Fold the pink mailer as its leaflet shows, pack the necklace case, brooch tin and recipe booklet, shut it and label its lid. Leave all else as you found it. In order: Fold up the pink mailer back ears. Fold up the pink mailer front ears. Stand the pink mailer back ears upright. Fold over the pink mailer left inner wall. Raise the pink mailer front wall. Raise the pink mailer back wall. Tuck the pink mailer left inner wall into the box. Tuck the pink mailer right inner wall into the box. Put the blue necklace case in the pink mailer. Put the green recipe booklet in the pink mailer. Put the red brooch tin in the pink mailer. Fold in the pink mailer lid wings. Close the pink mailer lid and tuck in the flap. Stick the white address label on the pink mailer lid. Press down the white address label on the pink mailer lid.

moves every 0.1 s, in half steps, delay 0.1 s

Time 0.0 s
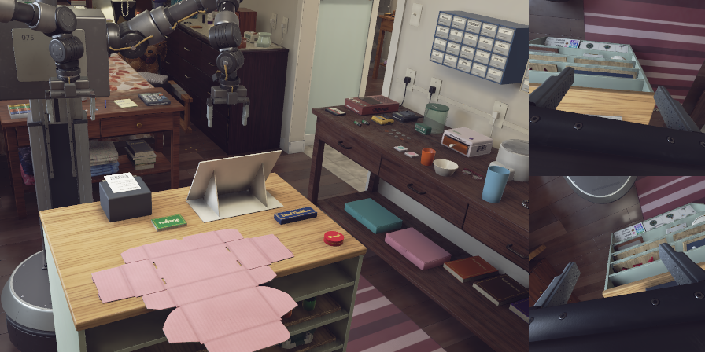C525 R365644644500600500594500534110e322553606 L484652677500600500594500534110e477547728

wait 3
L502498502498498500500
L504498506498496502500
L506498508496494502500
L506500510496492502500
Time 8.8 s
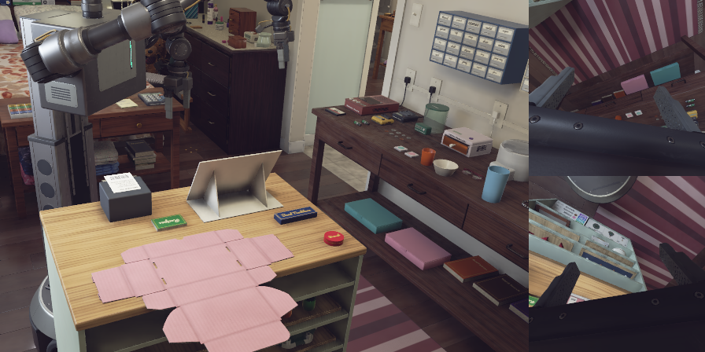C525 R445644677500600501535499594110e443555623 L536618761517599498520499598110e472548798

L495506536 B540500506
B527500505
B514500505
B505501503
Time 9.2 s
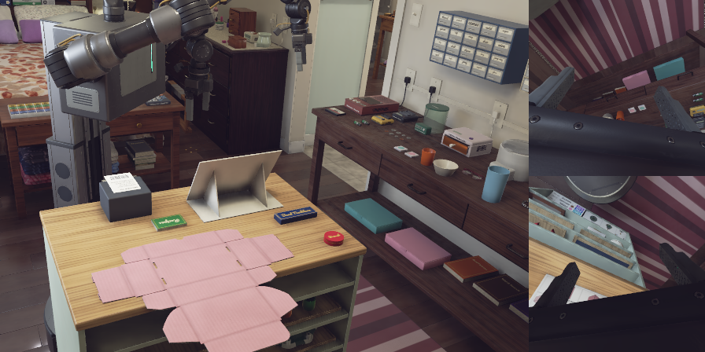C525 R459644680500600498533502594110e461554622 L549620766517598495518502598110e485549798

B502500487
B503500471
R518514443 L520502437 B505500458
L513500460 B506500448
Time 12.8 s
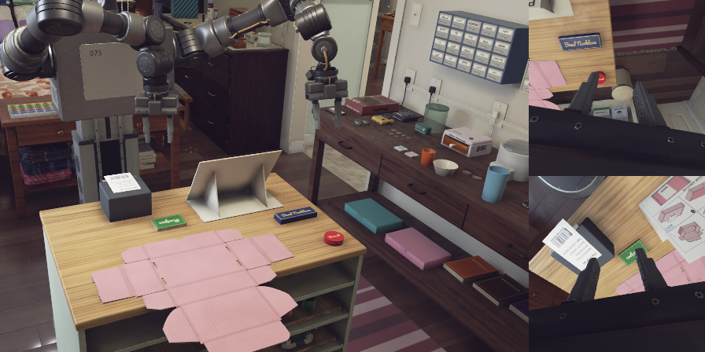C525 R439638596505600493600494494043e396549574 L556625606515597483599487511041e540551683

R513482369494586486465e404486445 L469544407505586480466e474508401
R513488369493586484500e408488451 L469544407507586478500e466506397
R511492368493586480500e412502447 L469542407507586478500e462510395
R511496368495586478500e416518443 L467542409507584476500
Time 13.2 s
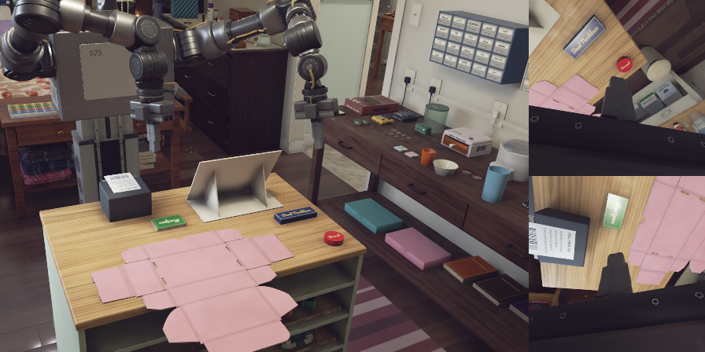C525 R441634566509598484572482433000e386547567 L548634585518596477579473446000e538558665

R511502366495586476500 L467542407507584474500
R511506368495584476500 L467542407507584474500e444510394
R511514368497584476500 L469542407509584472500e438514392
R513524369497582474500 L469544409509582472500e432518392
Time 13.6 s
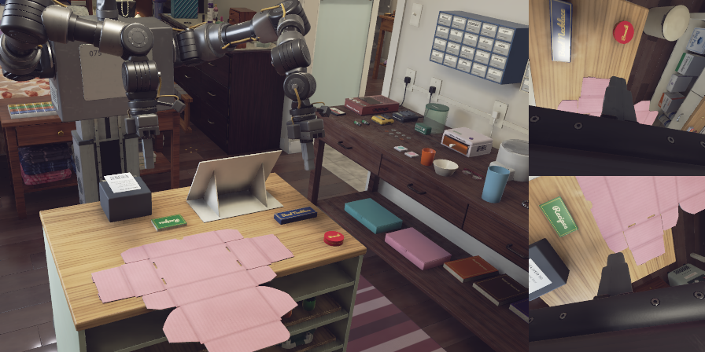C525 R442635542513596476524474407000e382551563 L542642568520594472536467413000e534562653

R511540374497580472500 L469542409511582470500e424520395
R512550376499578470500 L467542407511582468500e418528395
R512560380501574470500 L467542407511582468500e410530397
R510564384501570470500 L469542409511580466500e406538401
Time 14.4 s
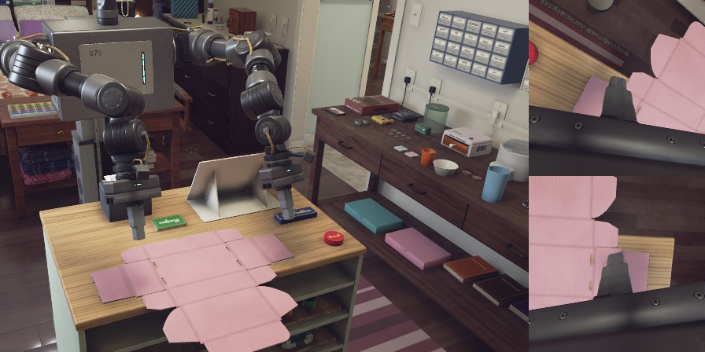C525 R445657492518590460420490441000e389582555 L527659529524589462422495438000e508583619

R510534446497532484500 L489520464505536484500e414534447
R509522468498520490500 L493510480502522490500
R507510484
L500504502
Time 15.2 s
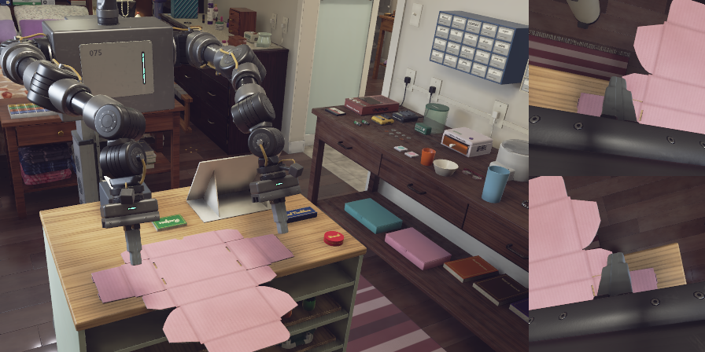C525 R446661484518588457410497456000e394590557 L525662523524588460412503453000e501588615

hold
hold
R508504498 L504504508
hold
R508504498
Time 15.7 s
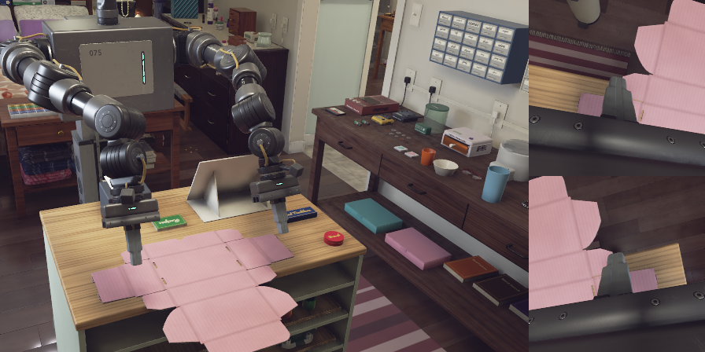C525 R446662484518588457410497456000e395590557 L525662524524588460412503453000e502588615

hold
hold
hold
R504516496 L500516504
R504532496 L500534504e455526476
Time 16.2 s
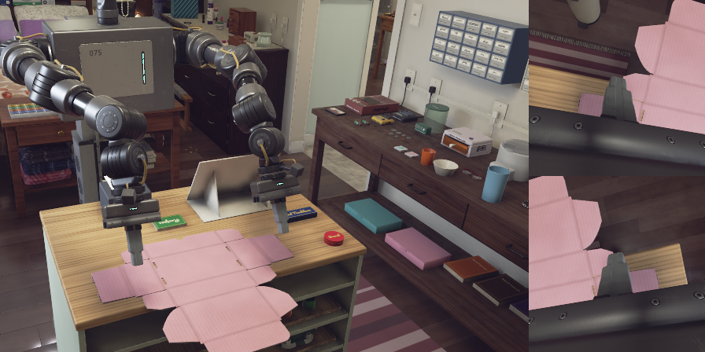C525 R446662484518588457410497456000e395591558 L525662524524588460412503453000e502589615

R506562496 L500562504e451548474
R506584494 L500584502
R506594494 L498594502
R506584494 L496586504
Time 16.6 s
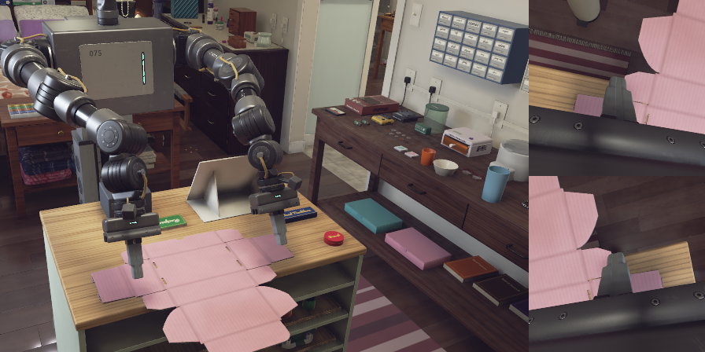C525 R447675483518588457410497456000e398602560 L525675523524589460412503453000e498601613

R506564494 L496562506
R508544498498500498500 L496542506
R510530498 L500528506
R508520494 L498522504
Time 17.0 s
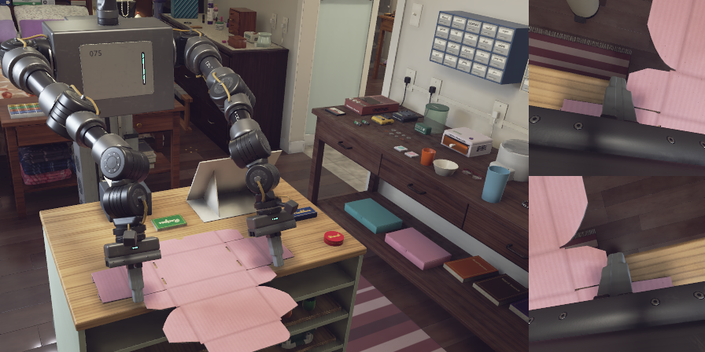C525 R447686483519588456410497456000e401610563 L524687523524588460412503453000e493610612

R514516500 L492512500
R518512499 L488510500
R522512503 L484510499e455498484
R522510503 L486510500e463494483
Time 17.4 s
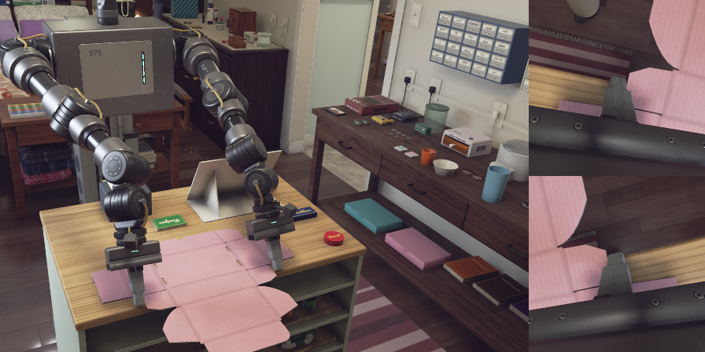C525 R447687484519587455410497456000e404613566 L523687523525588460412504453000e489613611

R520506499 L490504502e469488485
R516502499 L490500502e474484487
R508500502502500500500 L486492502e476480491
R504490506e442476450 L480486507e482476489
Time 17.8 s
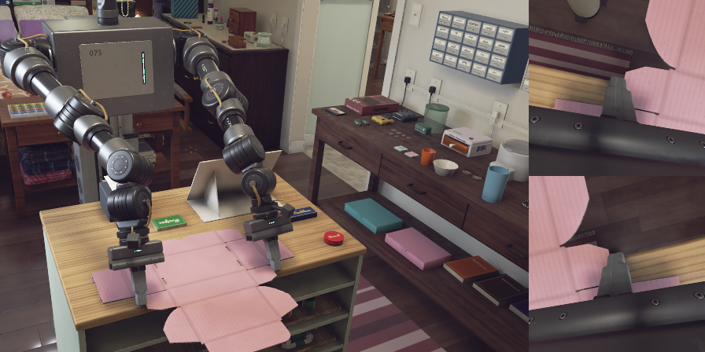C525 R448687484518588455410496457000e403612565 L523687522526588461412504453000e491610611

R496476512504498500500 L466480511e498466492
R493466518 L456474510498502504500
R493464522506496492500 L448468506496506508500
R497464524508494488500 L442466504494508510500
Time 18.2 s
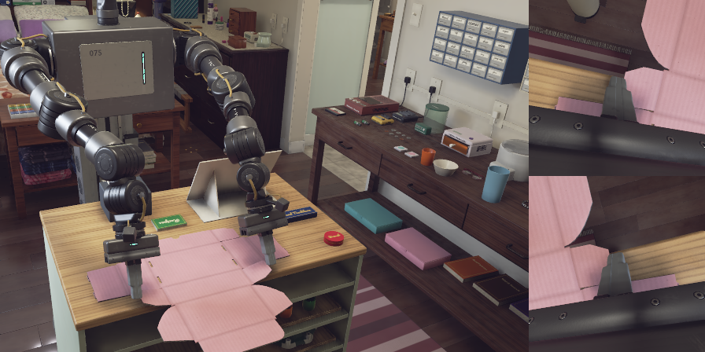C525 R444682486517588456410496457000e389604555 L517682523525588460412504453000e499603614

R501468528508492488500 L434470500493508514500
R509472532508490488500 L430474495493510514500
R523480531509490486500 L432484490495510516500
R535488529509490486500 L435492484495510516500
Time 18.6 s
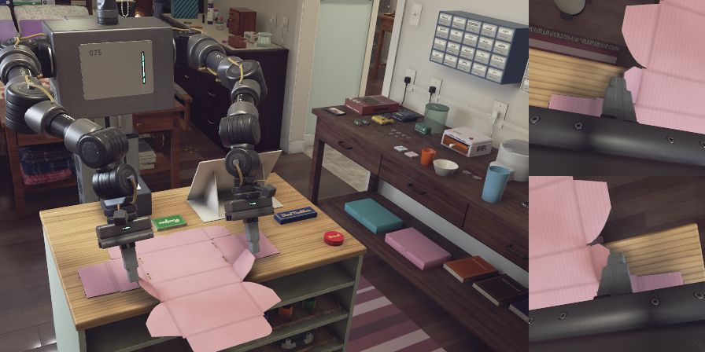C525 R444675491527588460412505452000e378600549 L505675523517587454410495457000e505597616

R545500526509492486500 L441506482495510516500
R551508524508492488500 L449516480495510514500
R551514522508492488500 L455520480495508514500
R547522522506492488500 L459522481495508514500
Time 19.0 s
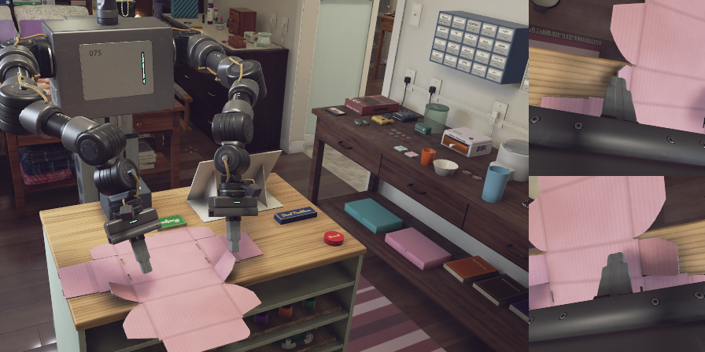C525 R452675496537587467416516448000e379602549 L494675518505587450408484463000e503600615

R539532519506494488500 L464530487494508512500
R533538515504494490500 L472536489494506508500
R524538509504496494500 L482538493496504506500
R518536507502498496500 L488536496498502504500
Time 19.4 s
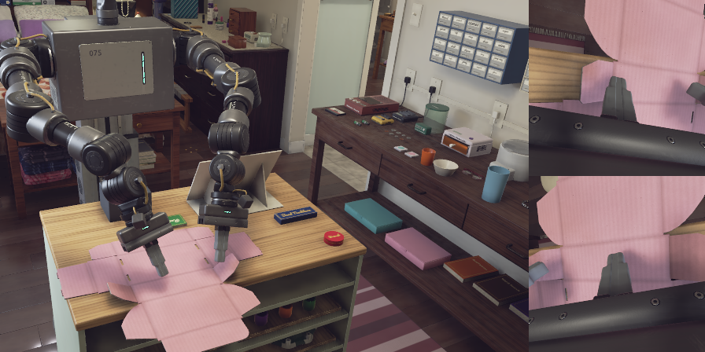C525 R459681500545585472420524445000e381608551 L486681515496585447408476468000e499606614

R512528504 L494528500
R506522502 L496520502
R504510500 L498510504
L502508506
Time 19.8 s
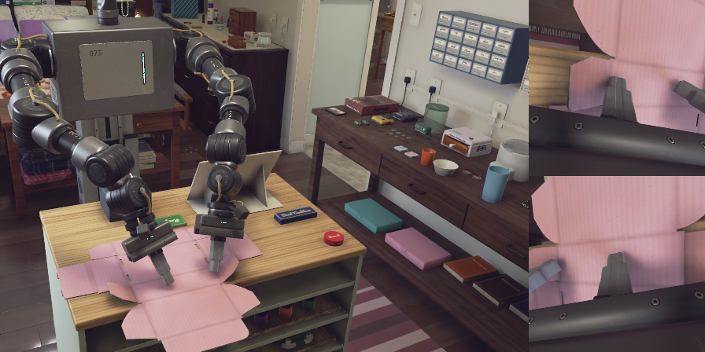C525 R461686501546584473421526445000e382610552 L485686514495585447408475469000e497609613

hold
R502502500 L504502506
R500494498 L504492506
R498484496 L506482508
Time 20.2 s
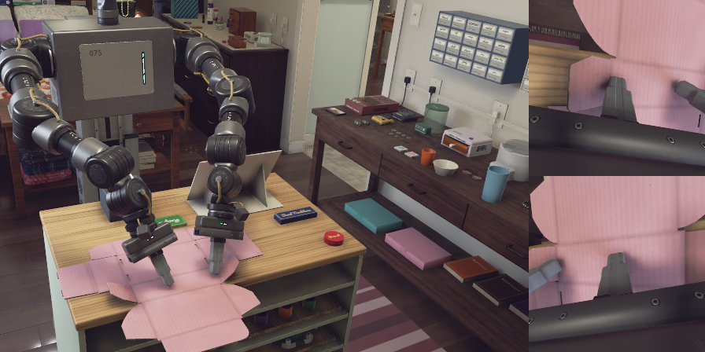C525 R461686501546584473421526445000e382610552 L485686514495585447408475469000e497609613

R494472494500500502500 L510472510500498498500
R488464492498502506500 L516466513502498496500
R480460489496504508500 L527462517504496492500
R469466485494506510500 L535466523506494490500
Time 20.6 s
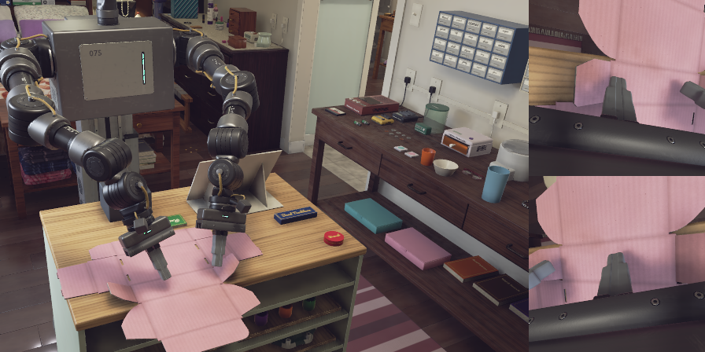C525 R458679499544585471420523445000e380605550 L488679515497585447408477467000e501603615

R461472479494508512500 L541472525506494490500
R457482480494508512500 L545480526508494490500
R451492484498504510500 L547492534508496492500
R442502492504502510500 L546502548510496498500
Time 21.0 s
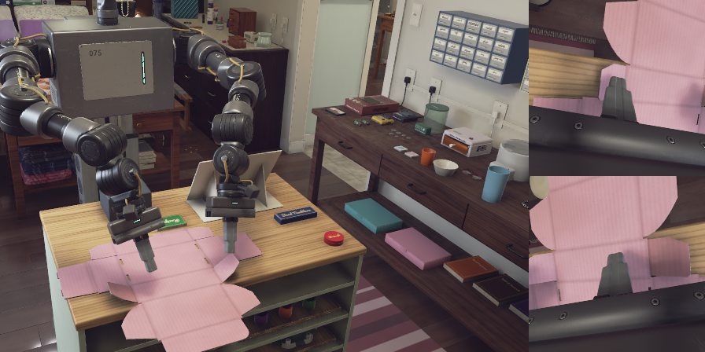C525 R450673496536587466416515449000e376600548 L496674520506587451408485463000e506598617

R426506515511502516500 L533508575518496501500
R422506547517502519500 L511508596524498503500
R421504575521504523500 L492506612530498503500
R425502591523504527500e435476482 L476502617534496503500e482456489
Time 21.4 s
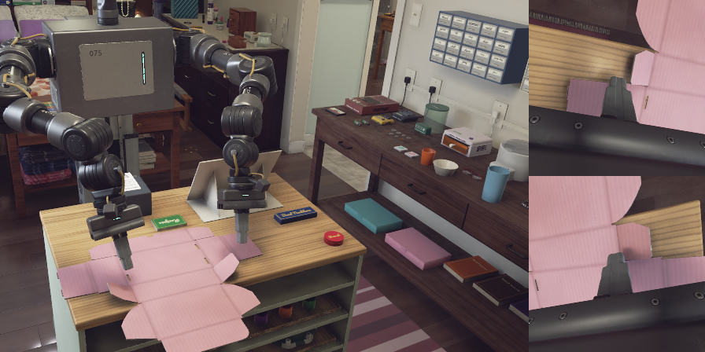C525 R436674499527592471414510450000e368598545 L501674533507592461409489459000e513596622

R431500597523504529500e446460488 L468502615536496501500
R435500590523504527500e450452492 L470504609534496501500e467462477
R443502580521504523500e454454494 L475504595530498503500e461458473
R456502566517502519500e458458494 L483502579526498503500e455456472
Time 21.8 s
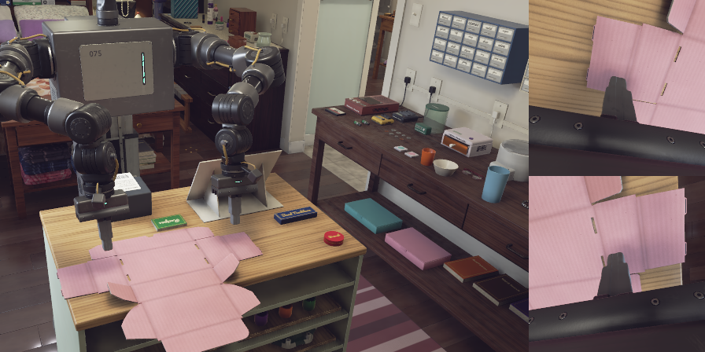C525 R420674519508599486411501454000e364588544 L494674558507599485411499455000e517587625

R472504547512500514500e460472495 L488502554518498501500e457472470
R483502529508500510500e460484493 L491504534512498502500e455478470
R494502512e458494492 L497504516e455486468
R500502504
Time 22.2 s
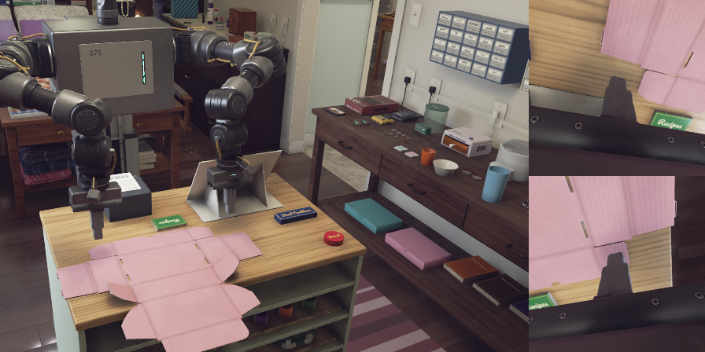C525 R413674527500600493411497455000e365583545 L491674568506600496411504454000e517583625

hold
hold
hold
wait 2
R502504502 L502502498
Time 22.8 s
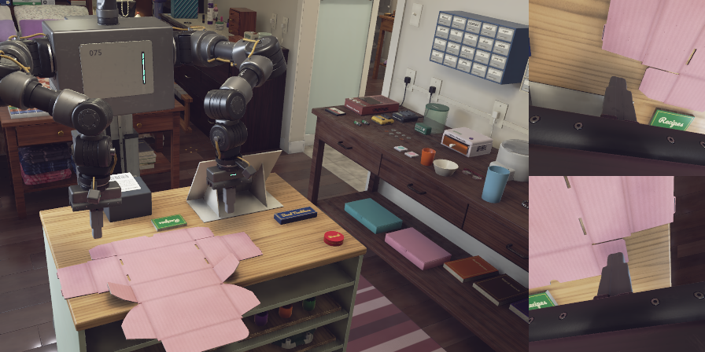C525 R413674527499600494411496455000e365583545 L491674568506600497411504454000e517583625

hold
hold
hold
R498508498 L498512500
R492518496500502500500e452504490 L494520496500502500500
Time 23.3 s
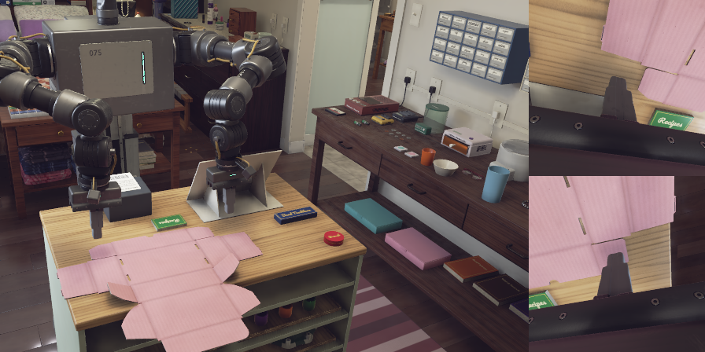C525 R413674527499600494411497455000e364583545 L491674568506600497411504454000e516584625

R482536495e444506488 L484536489
R474546493500502500500 L475546485500502500500
R472548491500502500500 L473550485500502500500
R478544493500502500500 L480544489500504500500
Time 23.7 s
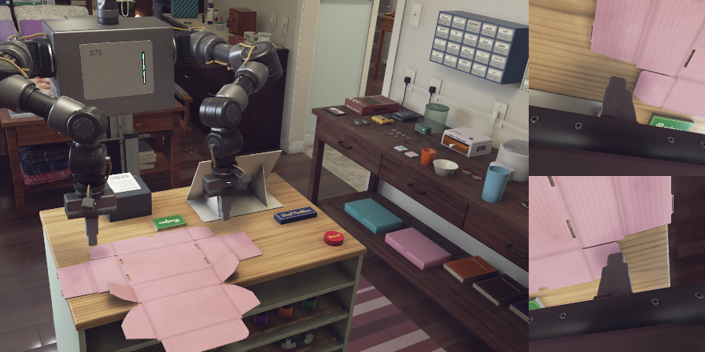C525 R410680526499600494410496456000e362584544 L488680566506600497411504455000e513588622

R490534496 L488536494
R498528500 L498528498
R504520502 L502522502
R504516502 L502518502
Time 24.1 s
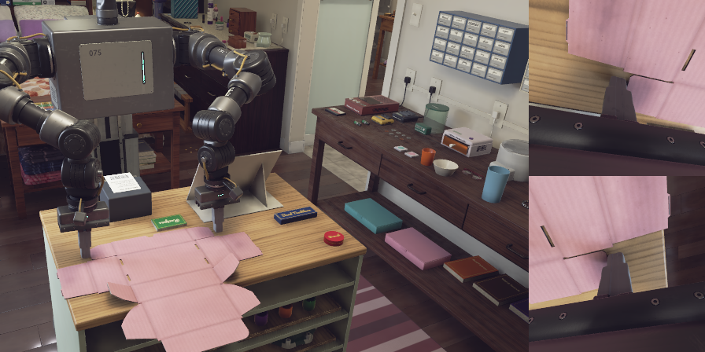C525 R406688525499600494410497457000e360590544 L484688564506600497410504457000e509594619

R510510504 L496510498
R514508505 L490512494
R518508507 L486512493
R518508507 L484510493
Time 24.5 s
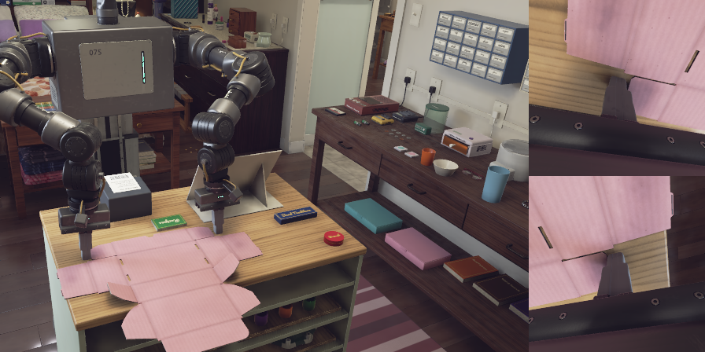C525 R407688526499600493410496457000e362590544 L484688564507600497410505456000e508594618

R514504505 L488506494
R512498504 L490500494
R512490504 L490494494
R514482505 L490486496
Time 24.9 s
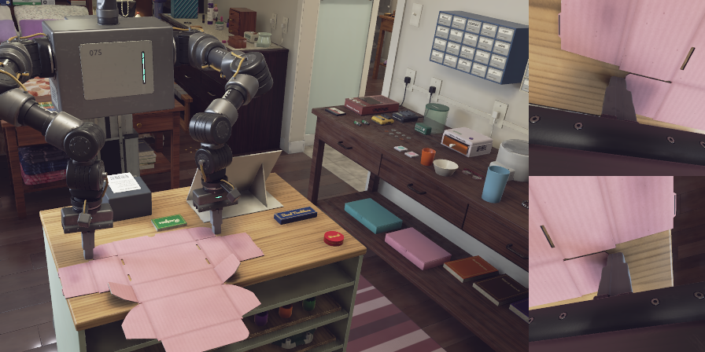C525 R407688526498600493410495457000e362590544 L483688563507600498410505456000e507593618

R516476509 L488476496
R518472511502500494500 L486472495496500506500
R524468511506498490500 L482470493494500510500
R528468513508498488500 L478468491494500512500
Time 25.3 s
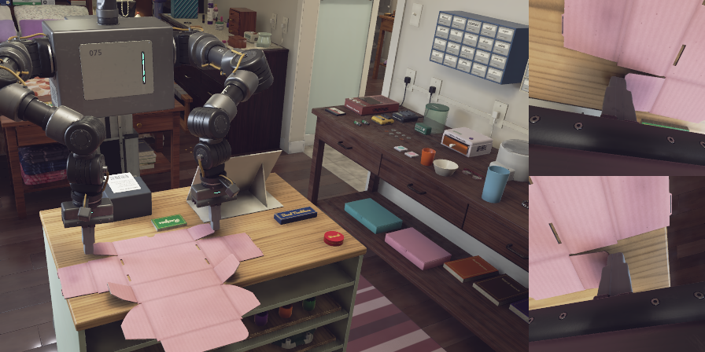C525 R408683526499600493410496457000e361586544 L482683562506600497410504456000e509590619

R537470517507498486500 L469470485495502516500
R543474518507498484500 L463476483493502516500
R549482522509498484500 L457484480493502518500
R553490524509500484500 L453492478493502518500
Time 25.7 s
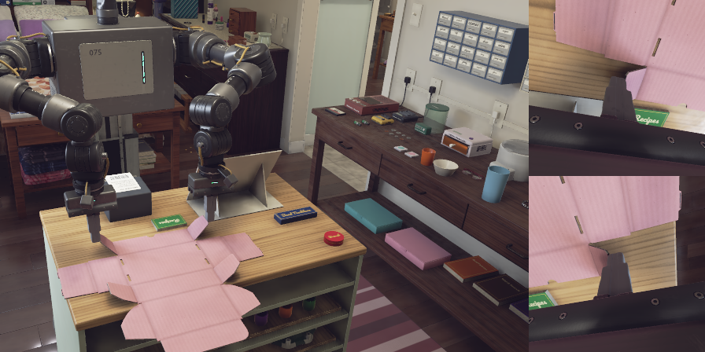C525 R414676529508600497410506456000e359584544 L476676560498600492410494457000e510587620

R553502524509500486500e464512493 L453504476493502516500
R553512524509498486500 L455508478493500516500
R551524524507498486500 L457516480493500516500
R549528520507500484500 L461524479493500514500
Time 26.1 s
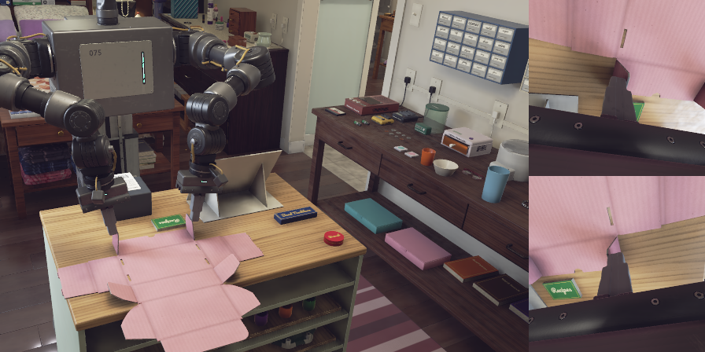C525 R424675534519598504412518456000e361587544 L466676555486598487411482458000e509591619

R541532519506500488500 L465532481494502512500
R533536515504500490500 L472538487494502510500
R524538511504498492500 L480540493496500508500
R516536507 L490536496496500506500
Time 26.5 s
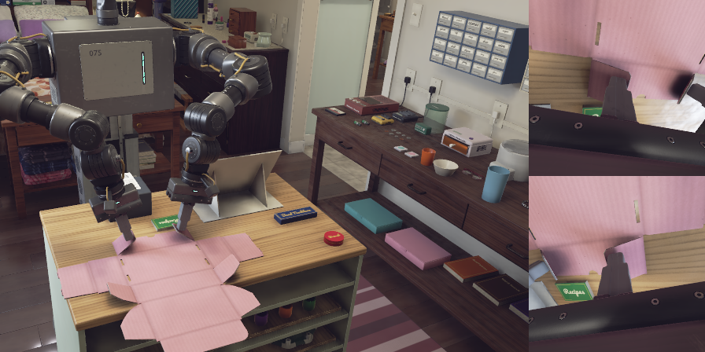C525 R431681537526596507414526457000e362592544 L460681552479596484412474460000e508596618

R510528504502500498500 L494528498
R506520504 L498522500
R504512502
hold
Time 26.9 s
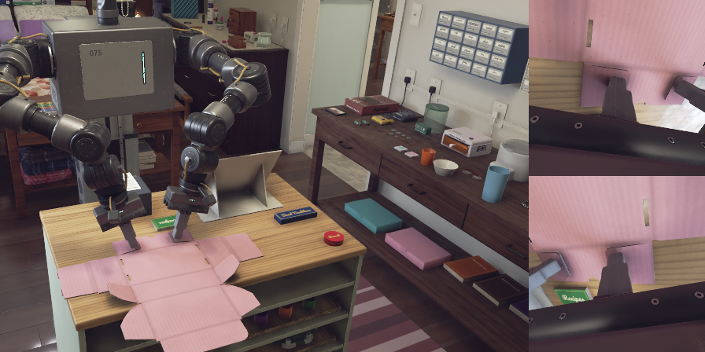C525 R433686538528596508414529457000e363596544 L458686551476596482413471460000e507600618

R504508500500500500500
hold
R502500500 L502502502
R500488498 L506492502e459480473
R494474494498500504500 L512476506502498498500
R486462493496500506500 L520464511504498494500
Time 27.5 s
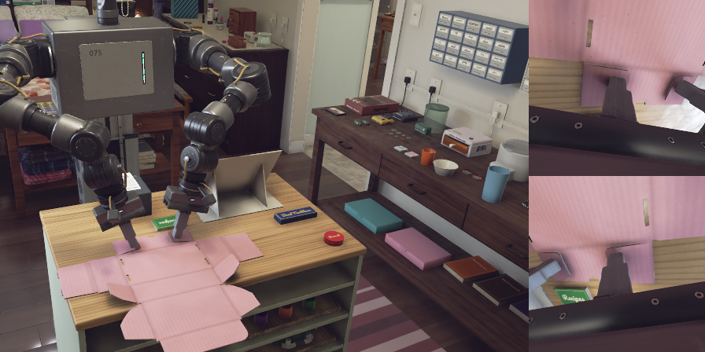C525 R433685538529596508414529457000e362596544 L458686551476596483413471460000e507599618

R476460491496500510500 L529460517504500492500
R469464485496500510500 L537464519506500490500
R463472481494500512500 L543472520508500488500
R459480477493502514500 L547480520507500486500
